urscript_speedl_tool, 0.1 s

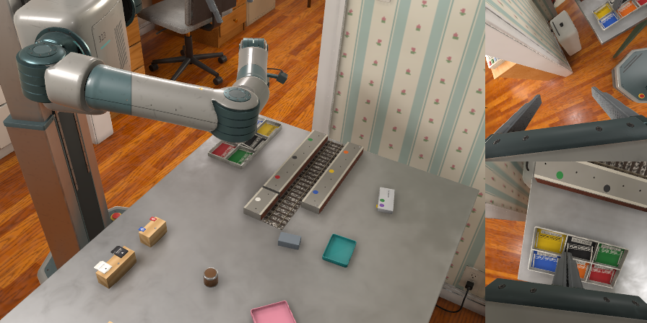R 29 874 1230, 0 100 0, -45 0 -89, 1. L -28 664 1644, 38 92 -5, -73 27 -62, 128. Base. Camera 900, 0 63 78, 100 0 0

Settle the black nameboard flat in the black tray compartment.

speedl(in_tool([0.022, 0.001, -0.002, 0.00, 0.00, 0.19]), a=5) # right
rq_move(250) # right
speedl(in_tool([0.000, 0.000, 0.000, 0.00, 0.00, 0.00]), a=5) # left
rq_move(0) # left
set_base([0.000, 0.000, 0.00])
